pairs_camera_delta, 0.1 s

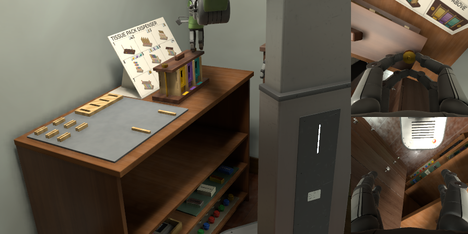R 412 -169 1647, 7 91 41, -94 19 -27, 126, tips 18 -74 147, 18 74 147, -18 74 147, -18 -74 147. L 100 -312 1919, 7 91 41, 14 -41 90, 18, tips 19 16 146, 18 -18 146, -18 -5 141, -18 5 141. Base. Camera 672, -7 -91 -41

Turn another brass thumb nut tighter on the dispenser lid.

R: position x=+0 y=+0 z=+0 | L: position x=+0 y=+0 z=-1 rotation rx=+0.2 ry=+3.0 rz=+1.4 grip=-15 thumb thumb_x=-1 thumb_y=-27 thumb_z=-14 index index_x=-1 index_y=+38 index_z=-22 middle middle_x=+0 middle_y=+23 middle_z=-14 ring ring_x=+0 ring_y=-23 ring_z=-14 | base forward=+0 left=+0 turn_left=+0.0
